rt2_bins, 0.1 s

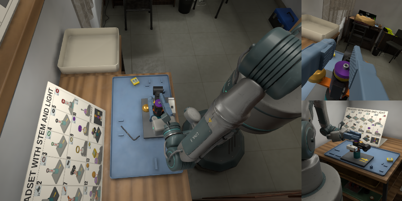R 484 211 173, 44 -89 -12, -90 -44 -1, 30. Camera 464 571 801, 8 -48 -88, -98 -22 3

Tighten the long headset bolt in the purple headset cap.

0 126 133 127 128 128 128 169
